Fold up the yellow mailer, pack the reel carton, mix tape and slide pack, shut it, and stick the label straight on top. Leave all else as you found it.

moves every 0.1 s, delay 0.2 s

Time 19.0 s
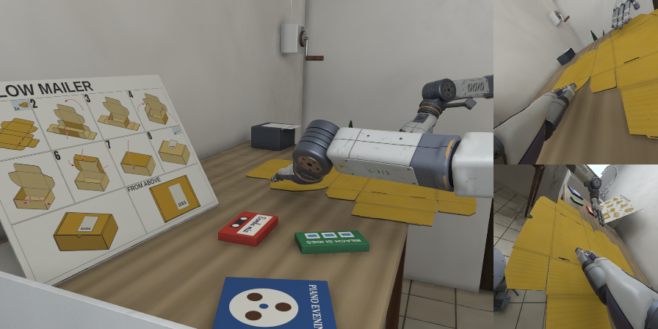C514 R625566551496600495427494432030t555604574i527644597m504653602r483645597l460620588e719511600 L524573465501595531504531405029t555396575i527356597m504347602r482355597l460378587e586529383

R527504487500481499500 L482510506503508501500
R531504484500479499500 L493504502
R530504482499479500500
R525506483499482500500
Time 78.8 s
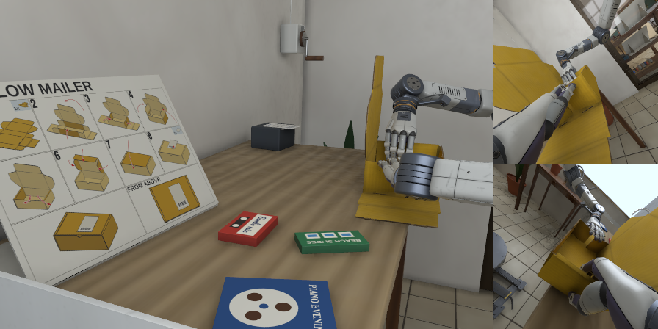C514 R607563537496599491462490408013t516540622i521568625m504569624r487568621l473583610e694528573 L583570472510584553479554418029t554395574i530356593m504347602r481355597l459376584e620532365

Li497502504r499504505
Lt502501500i497501503r500504505l502506507
Li497500503
Lt503501501l502507508
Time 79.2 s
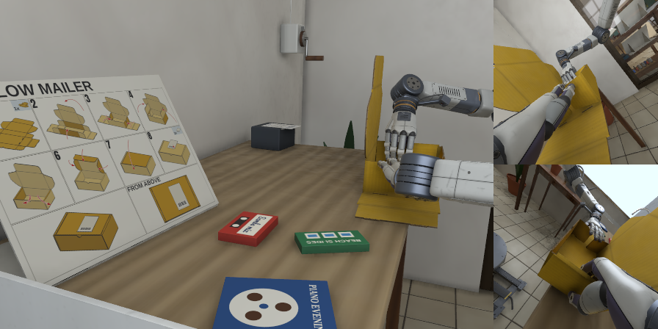C514 R607563537496599490462490408013t516540622i521567625m504568624r487568621l473583610e694528573 L583570472510584553479554418029t553396574i528356595m504347602r481354597l459376584e620532365

Lt504501501i498501502
Li499503504r500505505
Lt501500500i499504505l502506506
Li500505505
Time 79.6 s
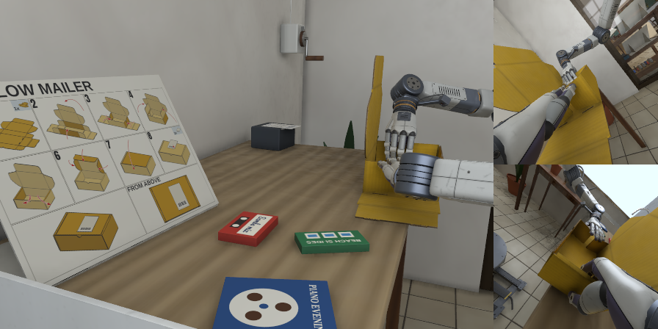C514 R607563537496599490462490408012t516540622i521567625m504568624r487568621l473583610e694528573 L583569472510584553480554418030t556396575i526355595m504347602r482355598l460377585e620531365

hold
Li501503502l502506507
Lt502500499i501501500
Li501501501
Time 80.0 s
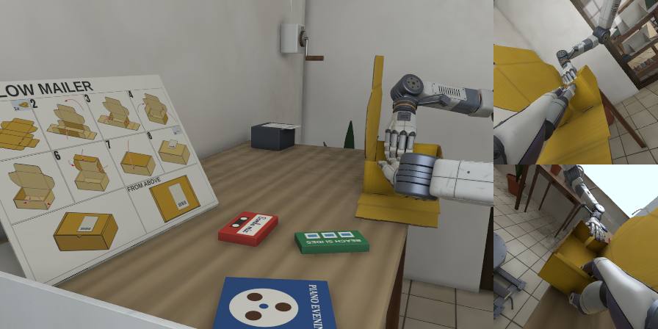C514 R607563537496599490462490408012t516540622i521567625m504568624r487568621l473583610e694528573 L583570472510584553480554418029t556396574i526358598m504347602r482356598l460377585e620532365

Li501502502l502507507
Lt502501500i501502502
Lt501501500i501502503
Lt499500500r499504505
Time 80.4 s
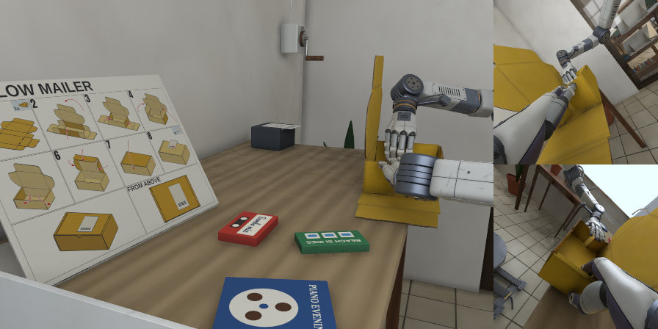C514 R607563537496599490462490408012t516540622i521567625m504568624r487568621l473583610e694528573 L583570472510584553480554418029t557396574i527358598m504347602r482356598l460377585e620532365

hold
Lt499500500i500500501r499503504
hold
Li500501501r499503503
Lt497499500i501502502r499503503
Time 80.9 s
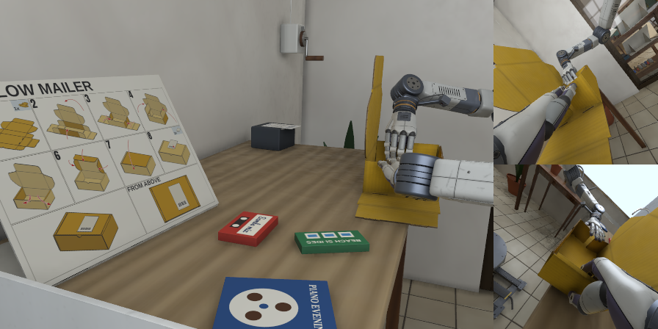C514 R607563537496599490462490408012t516540622i521567625m504568624r487568621l473583610e694528573 L583569472510584553480554419031t557397574i527355596m504347602r482355597l460377585e620532365

Lt498499500l501507507
Lr499503504
Lt498499500i503502502
Lt499499499i503501501r499503503
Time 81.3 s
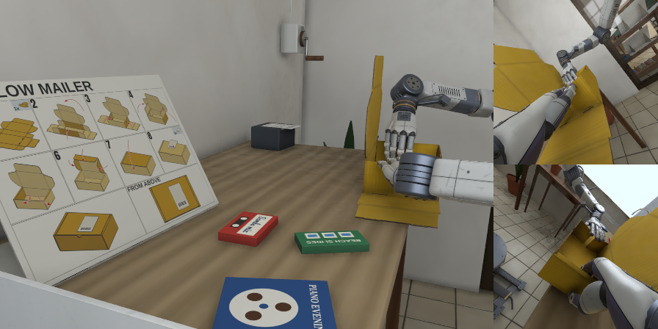C514 R607563537496599490462490408011t516541622i521566625m504567624r487568621l473583610e694528573 L583569472511584553480554419030t555396575i525356597m504347602r483355597l461377585e620531365

Li503502502
Li504501500r499504504
Lt499499499i503502501r498503504
R498501497 Li503502500r498504504
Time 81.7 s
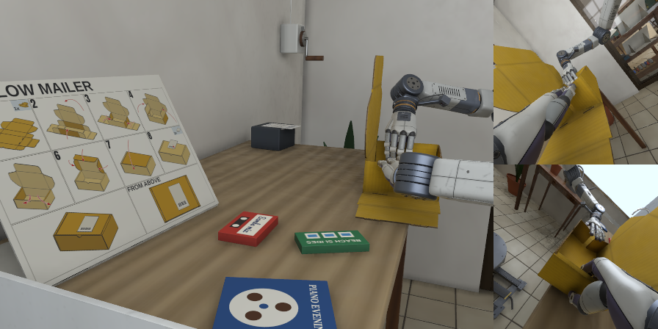C514 R607563537496599490462490408011t516541622i521566625m504567624r487568621l473583610e694528573 L583569472511584554479555419029t555396575i526357597m504347602r483355598l460378586e620531365

R498502498 Li503501499r498503503
R498503498 Li503500498r498504503
R498504499 Li501500498r498503502l502505505
R498505499 Li499500500r499504503
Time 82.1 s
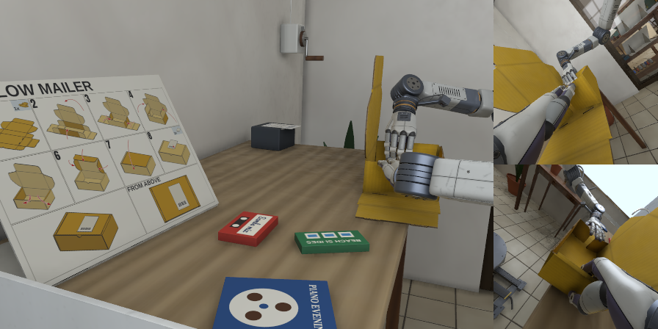C514 R607563537495599490462489408011t516541622i521566625m504567624r487568621l473583610e694528573 L583569472510584554479554419028t554395574i529357596m504347602r482355598l459378586e620532365

R498506500 Li498499501r499503502
Li498499501r499504503
Lt502501500i499501501r499502500
R498507500 Lt502501501i499501501r499502501l503505505
Re500498502 Li499501501r499500498l503505506
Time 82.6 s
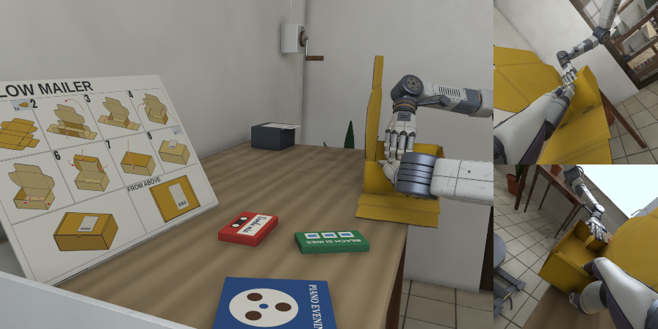C514 R607563537495599490463489408011t516541622i521567625m504567624r487568621l473583610e694529572 L583569472510584553479554419029t554395574i527356596m504347602r482355598l459378586e620532365

Lt499500501i499501502r500502499
Lt499500500r499500498
Lr499498496
Lt501500500i501503504r500500501
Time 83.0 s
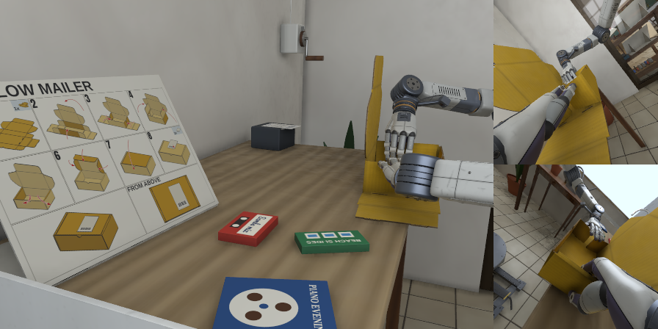C514 R606563537495599490463489408011t516541622i521567625m504567624r487568621l473583610e694528573 L583570472510584553480554418030t555396575i526355595m504347602r482356596l460376584e620532365

Lt499499500r501499500
R499506500 Lt500499500i502503503r501499501
R499505500498500500500 Lt501500499i502502502r501500502l502507508
R499504500495500501500 Lt500500499i502503503
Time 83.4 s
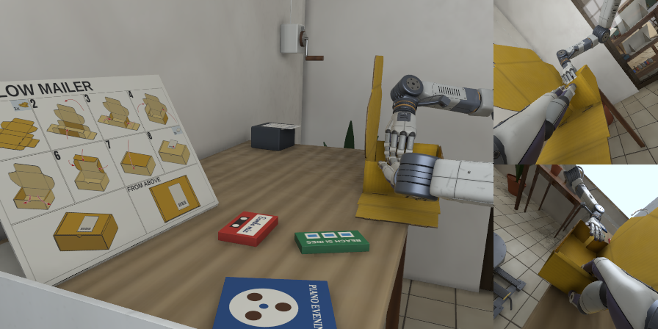C514 R606563537495599490463489408010t516542622i521567625m504567624r487568621l473583610e694528573 L583570472511584553480554418030t555396575i526355595m504347602r482354594l461376584e620532365

R499502500493501502500 Lt501500499i502503504r500502503l501508508
R498501500493501502500 Li501504504l501507508
R498499499493500503500 Lt499499500i501504504r500502503l501508508
R498498498493500503500t503525487i500485495m501494498r501498500 Lt500499500r500503503l501509509
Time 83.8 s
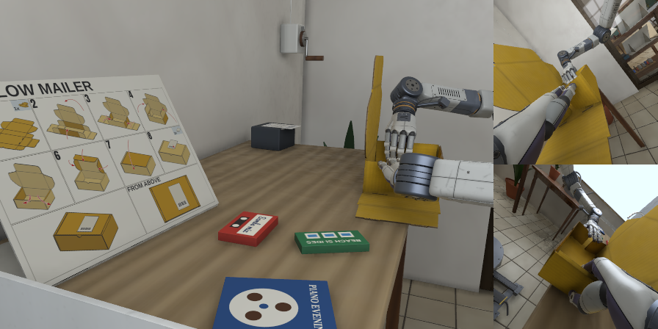C514 R607563537493598484462482409009t516542622i521566625m504567624r487568621l473583610e696529573 L583570472511584553480554418030t556396574i527356596m504347602r482353595l461376584e620532365

R499498498495500502500t503523488i500486495r501497500l500499500 Li501503503r500503504l500508508
Li500502503r500503504l500509509
Rt503524487m500497499r500498500l500498500 Lt499499500l500509509
Rr500498500 Ll500510509
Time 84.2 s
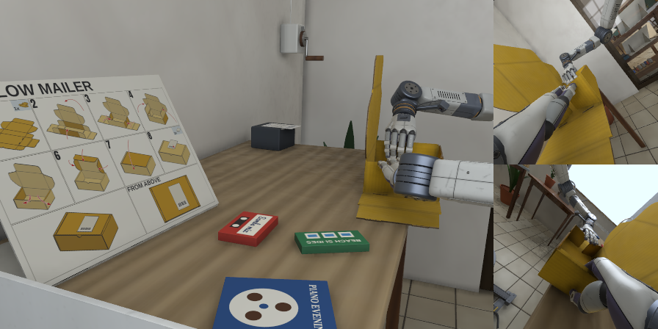C514 R606563537490597477463475410004t515544621i521563624m505564623r488565621l473583609e697531573 L583570472511584553479554418029t556396574i527358598m504347602r482354596l461376584e620532365

Rr500497500 Lr500504504
Ri499488496l500499500 Li500502503
Lt499499499r500503503l501510509
R498500498500500500500t504524487r500496499l500499500 Ll501510510
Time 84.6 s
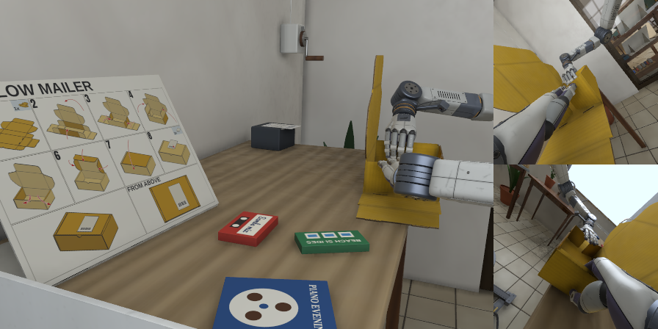C514 R607563537490597477463475410004t515544621i521563624m504564623r488565621l473582609e697531573 L583570472510584553479554419029t556396575i527357597m504347602r482355597l460377585e620532365

R497501497503500499500 Lt499499499i500506506l501510510
R496503495505500498500l499499500
R496504494506500497500l500498500 Li501505504l500509509
R496506493506499497500m500498500 Li501501500r500501502
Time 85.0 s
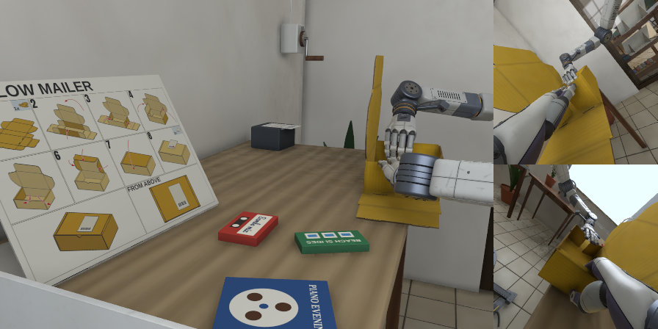C514 R606563537491598480463478410004t516544621i520562624m504564623r488564621l473581609e696530573 L583569472510584554479554419029t556396575i526358598m504347602r482356598l460377585e620532365

R496508493507499497500i500489496l500498500
R496509493505499497500 Li501499499r500501501
R497508495503500498500l500498500
Ri499488496m500497499l500498500 Lr500502502l502509509
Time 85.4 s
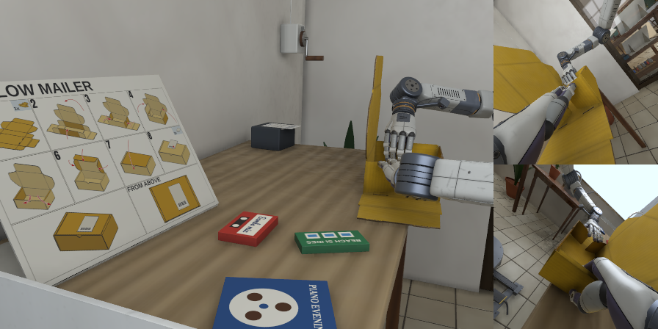C514 R606563536495599490463488408004t516544621i521562624m504564623r488563621l472579609e693528572 L583570472510584553479554419028t556396574i527358598m504347602r482355598l459377585e620532365

Li500499500r499501501l503509508
Rl500498500 Li499499499
Ri500488496 Lt500501500r499501500
Rr500497499l500498500 Lr499501500l504508508
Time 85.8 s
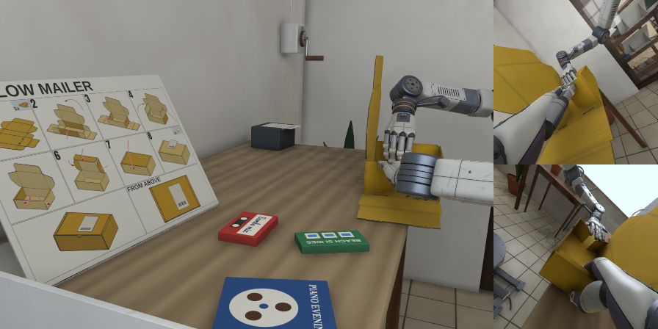C514 R606563536495599490463489408004t516544621i520562624m504563623r488563621l473577609e693528572 L583569472510584554479554419029t555396574i528357597m504347602r483355598l459378586e620532365

Rt502519491i500491497r500498499 Lr499501499l504509509
Rt501507497i500497499m500499499r500499500l500501500 Lt502501500r499501499
Rt500499500i499501500m500501500r500501500l500502500 Lt504501500r499500498l504509509
Rt500497500i499504500m500504500r500504500l500505500 Lr499500497
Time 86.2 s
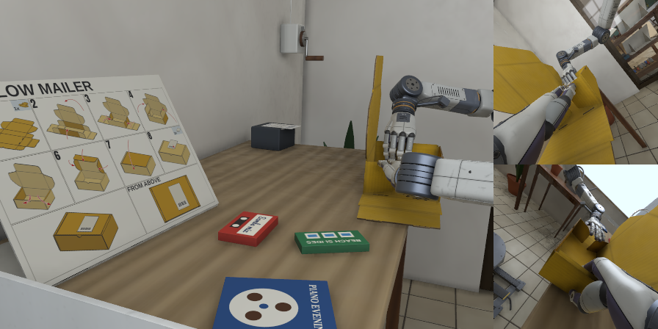C514 R606563536495599490463489408004t516543622i521562624m504563623r488563621l473575609e693528572 L583569472510584553479554419029t555396574i527357597m504347602r483355598l459378585e620532365

R498505497t500497500i500506501m500506501r500506500l500506500 Lt502501501r498499496l504508509
R500486500495500501500t500488501i501507501m500506501r500506500l500503500 Lt499500501i500501501r498498495l504509509
R503467502490499503500t499484501i501503501m500503501r500504501l500498500 Lt496499500r498497495
R504455506486499505500t499485501i500502501m500501501l500494500 Lt497498500r500499500l503509510
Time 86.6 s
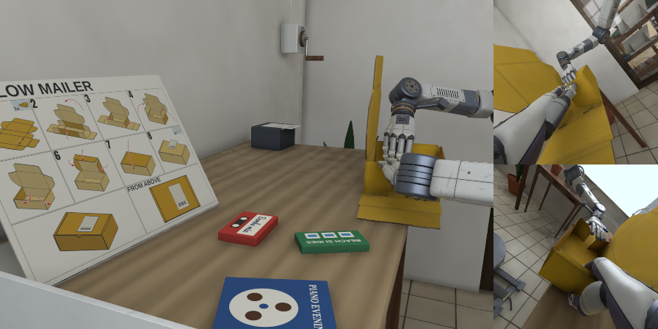C514 R605565535496599490463489408015t516537623i520567624m504568624r488568621l473581609e693529572 L583570472510584553480554418031t559398574i527356596m504347602r482354595l460376584e620532365

R503456507484500506500t500494501i500501501l500493500 Li500500501l503510510
R503470511486500505500m500500501 Lr501501503
R504485512490500503500 Li500501502r501503504
R503496509494500502500m500501500 Ll502510510
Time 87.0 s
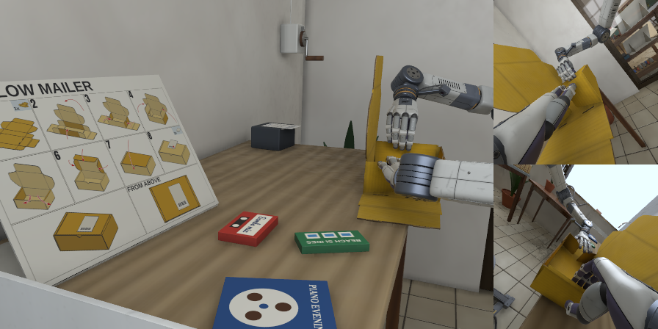C514 R607547537487594470465467412033t515522624i521570626m504570625r488571622l473574609e696527575 L583570472510584553480554418030t556396574i527355596m504347602r481353594l461376584e620532365

R500500505 Li500501501l502511510
R499507501 Lr500501502
R499512500
R499515500 Li500502502
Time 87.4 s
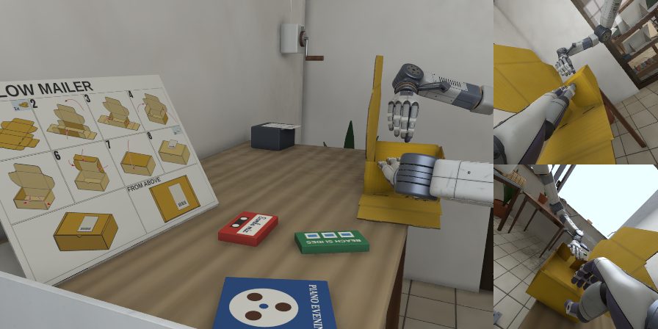C514 R608545539485592465466462414032t515523624i521570626m504571625r488571622l473573609e698528575 L583570472510584553480554418030t555396574i527356596m504347602r482355596l461377585e620532365

R499514501
R499510501 Li500502502l502511511
R499508501501500499500
Rm500498500
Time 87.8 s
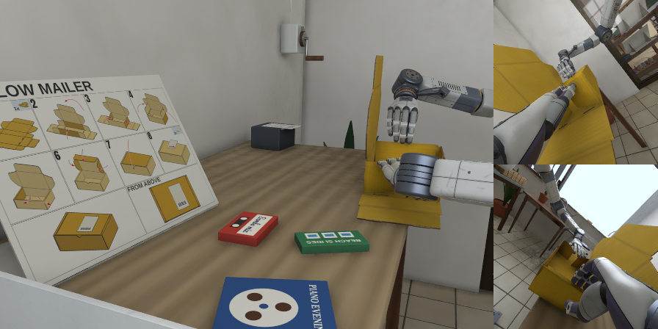C514 R608549539485592464466462414034t515523624i521572626m504572625r488571622l473573609e698530574 L583570472510584553480554418029t555396574i527357597m504347602r482354597l460377585e620532365

Ri500497499
Rm500497500
Ri500496499m500497501 Lr501501501
Rm500496500
R500500502502500498500i500495499m499496500r500500499e501495503 Li501500501
R501490502503500498500e500489506 Lr500502502
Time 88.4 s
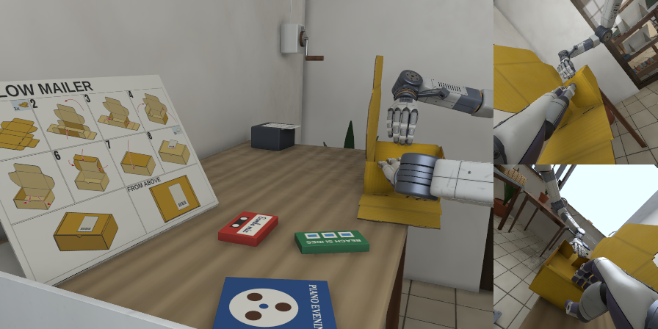C514 R607550538485592465467462414034t515523624i521572625m504572626r488571622l473573609e698530574 L583570472510584553480554418029t555396574i526357597m504347602r483355597l460377585e620532365

R500484498508501496500m500495499 Ll502511510
R497486491514501494500i500496500 Li500503503
R494500486517500494500i500501501m501501500r500500501 Li500504504
R494518488515499495500i500503501
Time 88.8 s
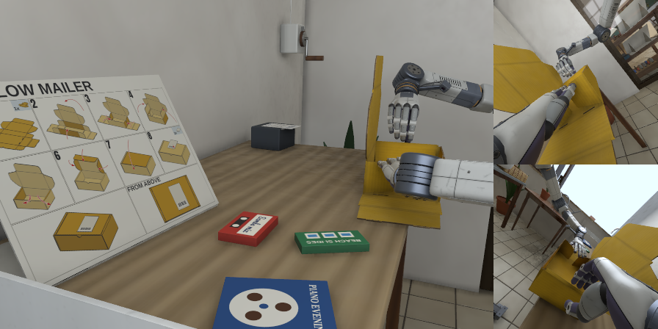C514 R608545537491597477464476410029t515523624i521567625m504567625r488571621l473573609e696525576 L583569472510584553480554419029t555396574i527357597m504347602r483356598l460378585e620531365

R496531494510500496500 Li501500500
R498535498505500497500m500501500
R499533500 Lr499501501l501511510
R499529500501500500500
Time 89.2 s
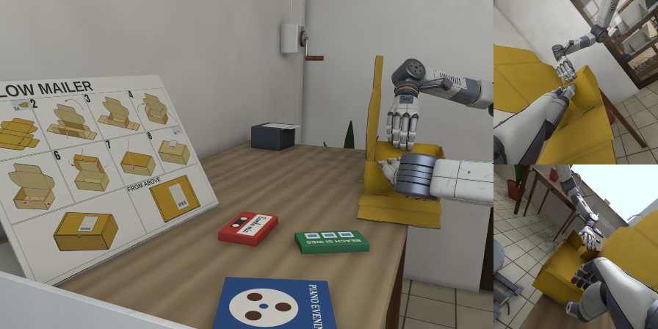C514 R607556535496599489464489408032t515523624i521570625m504570625r488571622l473573609e693525574 L583569472510584553480554419029t555396574i527356597m504347602r483355598l460377585e620531365

R499521500 Li500501500
R499511500
hold
Lr500501501
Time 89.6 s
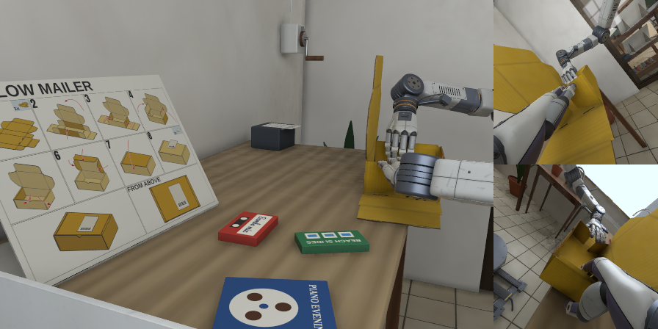C514 R607563535496599490463489408032t515523624i521570625m504570625r488571622l473573609e693528573 L583570472510584553479554419029t555396574i527357597m504347602r482355597l460377585e620531365

R499501500
Rt500505500i500495500m500495500r500494500l500495500
R498501500
R496500499i500495500m500495500r500494500l500495500 Lr500501502
R496500499t500504500i500494500m500495500r500494500l500495500
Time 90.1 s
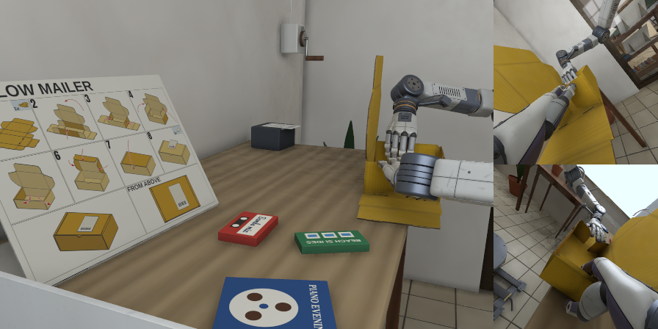C514 R606563535496599490463489408025t515526624i521567626m504566625r488567622l473570609e693528573 L583570472510584553479554419029t555396574i527357597m504347602r482355597l460377585e620531365

R496500499i500495500m500495500r500494500l500495500 Ll502511511
Rt500504500i500494500m500495500r500494500l500495500 Lr500500501
Rt500504500i500494500m500495500r500494500l500495500
Rt500504500i500494500m500495500r500494500l500495500 Li500499500l503511510
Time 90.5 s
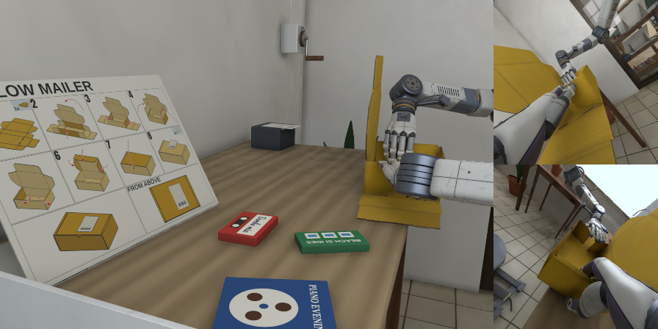C514 R605563534496599490463489408013t515531624i521559626m504560625r488559622l473563609e692528572 L583570472510584553479554419029t555396574i527357597m504347602r482354596l460377585e620531365

Rt499504500i500494500m500495500r500494500l500495500 Li500500501r500502502l503510510
Rt499500500i500494500m500495500r500499499l500495500 Li500500501r499501501l503510510
Ri500499500m500494500l500495500 Lr499502502l503510510
Rt501514496i499492497m500497498r500497499l500493500 Lr499501500
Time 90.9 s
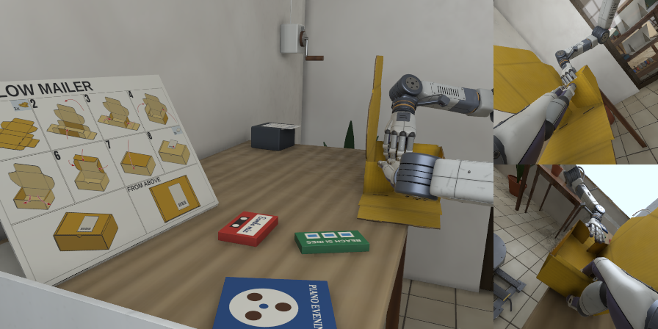C514 R605563534496599490464489408007t515533625i521555627m504555626r487555623l472557609e692528572 L583569472510584553479554419029t555396574i527356597m504347602r483355597l460377586e620531365

Rt503527489i499486493m500495496r500497499l500495500 Li500500499r499502501l503510509
Rt505536482i499482490m500493494r501496498l501497499 Li500501501r498501500
Rt505535483r501495498l502496498 Lr498502501
Rt504535484i499480491m501491496r501496498 Lr498501499
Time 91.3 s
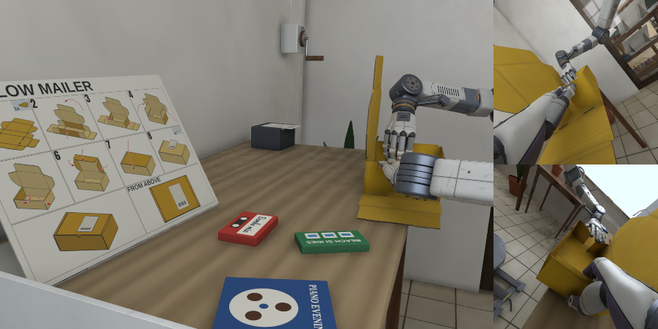C514 R605563534496599490464490407003t515535624i520553626m504554625r488554621l472554610e692528572 L583569472510584554479554419029t555396574i527356597m504347602r483355598l460378586e620531365

R499501501l502496499 Lr498501499l503509509
R499504501 Lr498500498
R499507501 Lr498500497
R499509501 Lr498499496l503509508
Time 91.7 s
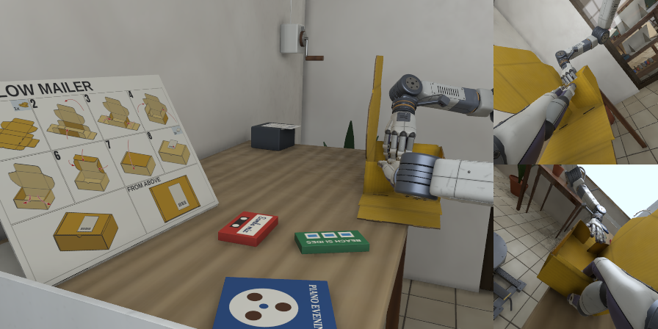C514 R605563534496599490464489407003t515535624i519553626m504554625r488554621l472554610e692528572 L583569472510584553479554419029t555396574i527356597m504347602r483355597l460378586e620531365

R499511502 Lr498498495
Lr500500499
Lr501500501
Ll503510510
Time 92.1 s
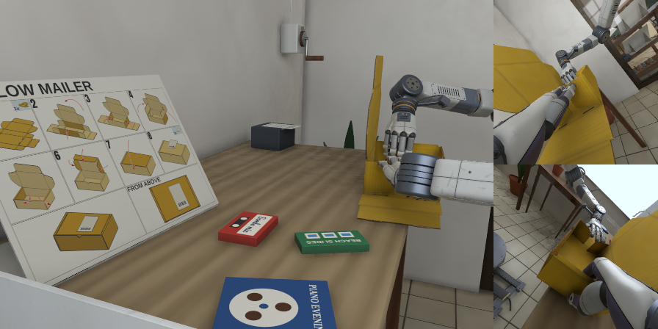C514 R605563534495599490464489407003t515535624i520553626m504554625r488554621l472554610e692528572 L583570472510584553480554418029t555396574i526356596m504347602r481354594l460377584e620531365

Lr501500502
Lr501502503
Lr501501502
Rt504529487i500482492m500492496r500497499l501496499 Lr500501501
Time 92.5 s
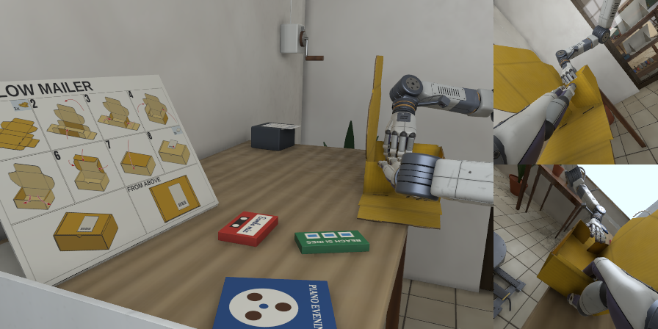C514 R605563534495599490464489407003t515535624i520553626m504554625r488554621l472554610e692528572 L583570472510584553480554418029t555396574i526356596m504347602r483354597l460377585e620531365

Rt501513496i500493497m500497499r500499500l501498499 Li501502501
R499510502t500499500i500501500m500501500r500501500l500501500 Lr500501501
Rt500497500i500503500m501503500r500503500l500502500
R499509501t500496500i499504500m500505500r500504500l500504500 Li501500500l503511511
R500491501496501501500t500487499i499515499m500515500r500514500l501518499 Li501499500r500501502l502511511
R502469501491500503500t500489500i500517499m500515500r500510500l501519498
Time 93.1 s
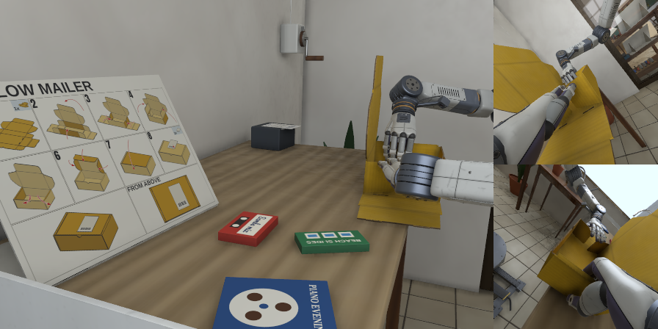C514 R605565534496599490464490407010t515532624i519557626m505557625r488557622l472557610e692529572 L583570472510584553480554418029t555396574i527357597m504347602r483354596l461376584e620531365

R503455503487500505500t500494500i502512499m500509500r500510500l501511499 Li500501501
R503454506484500505500i502503500l500503500e509494509 Li500502502r499500500l502511511
R504467511485500505500l499499500 Lr499500500
R505482516488500504500 Li500501502
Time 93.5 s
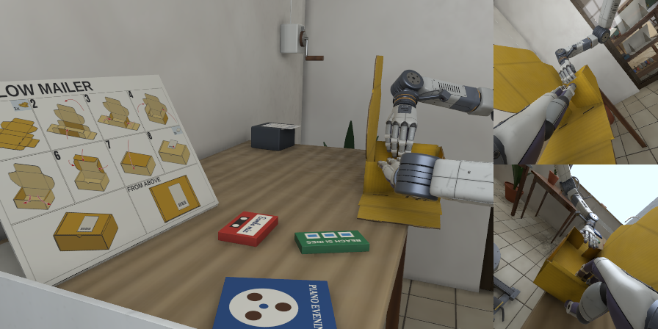C514 R606552535491597478464477410034t515523624i520572625m504571625r488569622l473574609e695527574 L583570472510584553480554418029t555396574i527357597m504347602r483354597l460377585e620532365

R504495513493500502500i500499500 Li500502503
R502501507 Li500501502
R499506502 Lr500501501l502511510
R499511501 Li500501501
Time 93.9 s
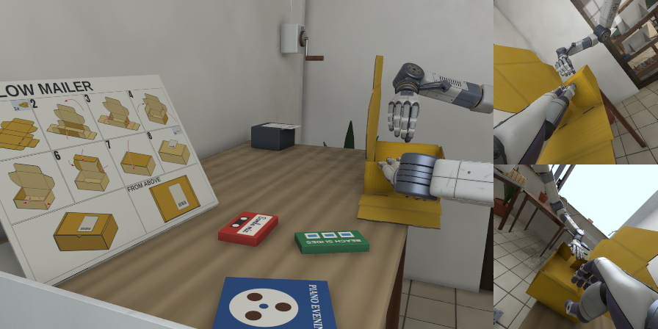C514 R608545539486593465466462414032t515523624i521570625m504570625r488571622l472573609e698527576 L583570472510584553480554418029t555396574i527356597m504347602r482354596l460377585e620532365

R499515500 Li499503503
R499515500 Lr500501501
R499511500 Li500502502r500502501
hold
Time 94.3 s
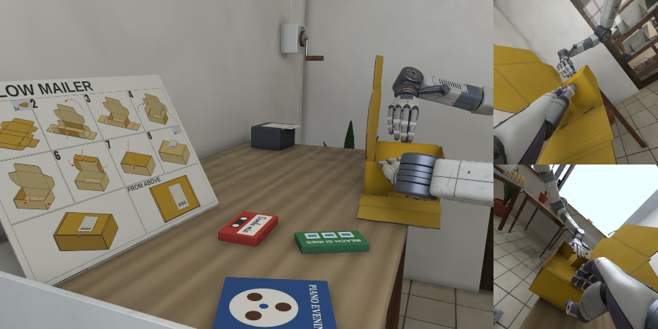C514 R608549539485592465466462414032t515523624i521571625m504570625r488571622l472573609e699529575 L583569472510584553480554418029t555396574i526357597m504347602r482354597l460377585e620532365

Li501501501r500501501
Lr500502502
R499509501i500498500 Li501500500
R499508501i500497500 Lr500501501
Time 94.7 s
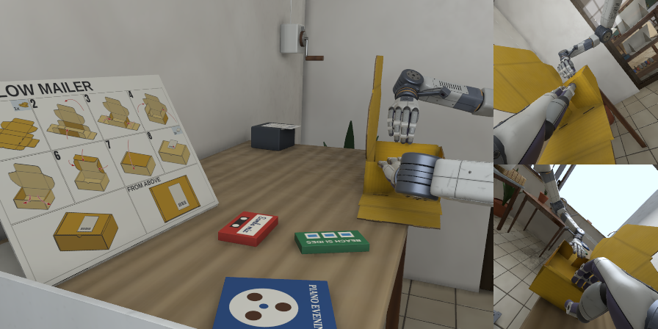C514 R608549539485592464466461414034t515523624i521572625m504571625r488571622l472573609e699529575 L583569472510584553480554419029t555396574i526357597m504347602r482356597l460377585e620532365

hold
R499502502i500496499m499497500
R499492502503500498500i500495499m499496500 Ll502510509
R498485500508500496500
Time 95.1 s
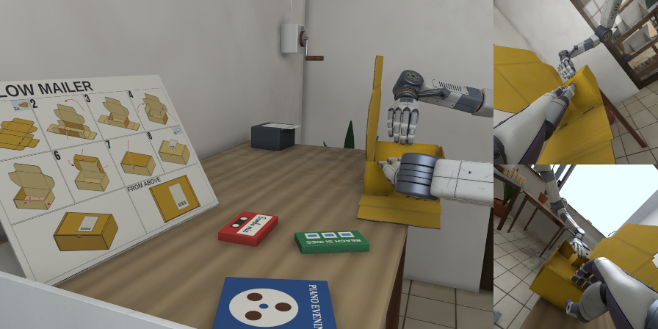C514 R608549539485592465466462414034t515523624i521573626m504573626r488571622l472573609e699529575 L583569472510584553480554419029t555396574i526357597m504347602r482356597l460377585e620532365

R496485493514500495500i500496500 Lr500501502
R494497487517500494500i500501500m501500500
R495515488515500494500m501501500 Lr500502503l502511510
R496529493511500495500i500502500 Lr500502502
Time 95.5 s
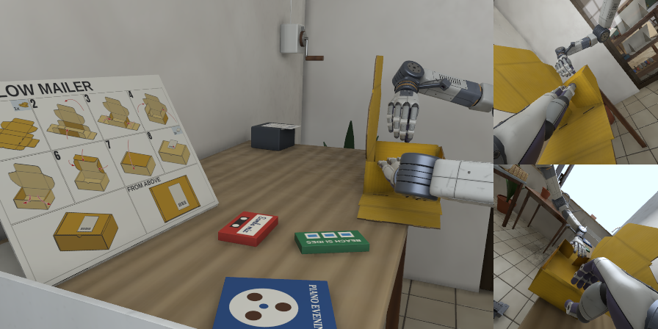C514 R607545538490597476464474410030t515523624i521568625m503569626r488571622l472573609e694524576 L583570472510584553480554419029t555396574i527357597m504347602r482355597l460377585e620532365

R498536497506500497500
R498533499503500499500
R499530500 Ll502511511
R499523500e503505498
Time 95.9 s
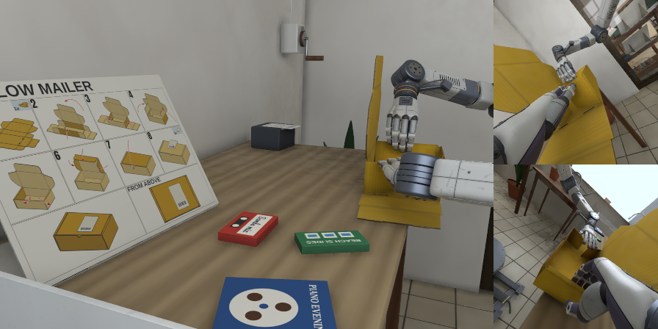C514 R607557535496599490463489408032t515523624i521570625m504570626r488571622l472573609e693526574 L583569472510584553479554419029t555396574i527357597m504347602r483356598l460377585e620532365

R499514501
R499504501
hold
hold
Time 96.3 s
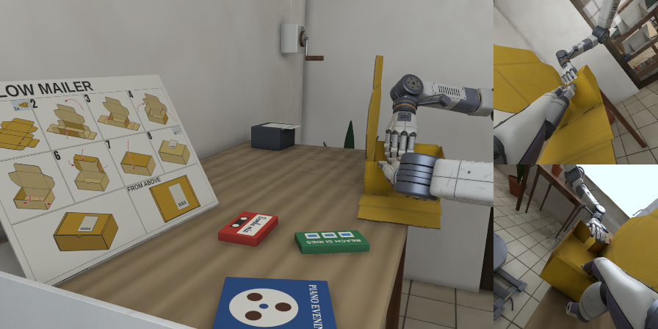C514 R606563535496599490463489408032t515523624i521570625m504570626r488571622l472573609e693528573 L583569472510584553479554419029t555396574i527357597m504347602r483355598l460377585e620531365

R498500499t500503500i500497500m500496499r500496500l500496500 Lr499501501
R497500499t500504500i500496500m500494499r500495500l500495500
R496500498i500496500m500495500r500495500l500495500 Ll502511510
R496500498t500503500i500496500m500496500r500495500l500495500
Rt500503500i500496500m500496500r500495500l500495500
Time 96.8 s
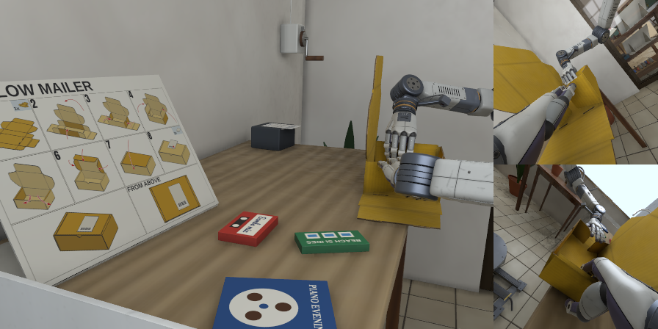C514 R606563535496599490463489408024t515526624i521566625m504565625r488566622l472568609e693527573 L583570472510584553479554419029t555396574i527357597m504347602r482355597l460377585e620532365

Rt500503500i500496500m500495500r500495500l500495500
Rt500503500i500496500m500496500r500495500l500495500
Rt500504500i500496500m500496500r500495500l500495500
Rt500504500i500495500m500495500r500495500l500495500
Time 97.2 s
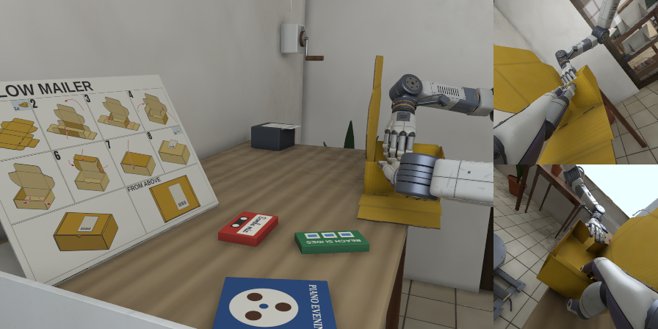C514 R605563534496599490463489408016t515530624i521562625m504560625r488560622l472562609e692527572 L583569472510584553479554419029t555396574i527357597m504347602r482355597l460377585e620532365

Rt500504500i500495500r500495500l500495500 Ll501511510
Rt500504500i500495500m500495500r500495500l500495500
Rt500499500i500495500m500501500r500500499l500495500
Ri500495500m500501500r500501499l500501500
